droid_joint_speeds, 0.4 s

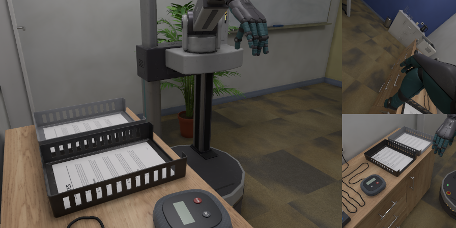R joints 24 111 25 15 -77 -23, 591 -180 1071, 0 0 -100, 100 0 0, 91, tips 15 -10 122, 19 103 119, 4 89 124, -13 95 122, -28 97 101. Torso joints 592. Camera 1230 -770 1216, -82 42 -39, 46 89 -1

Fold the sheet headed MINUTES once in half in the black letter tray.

[0.00, 0.00, 0.000, 0.00, 0.00, 0.00, 0.30, 0.000, 0.000, 0.000, -0.003, 0.000, 0.000, 0.006, -0.074, -0.073, 0.010, -0.095, -0.104, 0.022, -0.123, -0.081, 0.000]
